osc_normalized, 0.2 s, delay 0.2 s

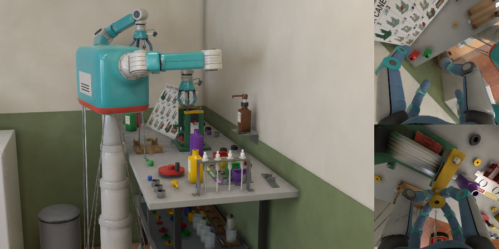R 369 -95 234, 1 1 -100, -55 -83 -1, 22, tips 0 -17 122, 18 0 122, 0 19 122, -18 0 122. L 309 348 478, -1 0 -100, -1 -100 0, 38, tips 0 25 123, 63 0 123, 0 -27 123, -63 0 123. Base. Camera -792 -2230 646, 47 86 -21, 88 -48 0

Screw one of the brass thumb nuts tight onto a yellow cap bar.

[0.005, 0.005, 0.006, 0.000, 0.000, 0.000, 0.88, 0.000, 0.000, 0.000, 0.000, 0.000, 0.000, 0.000, 0.000, 0.000, 0.000, 0.000, 0.000, 0.002, 0.000, 0.004, 0.000, 0.000, 0.000, 0.40, 0.000, 0.000, 0.000, 0.000, 0.000, 0.000, 0.000, 0.000, 0.000, 0.000, 0.000, 0.000, 0.000, 0.000, 0.000]
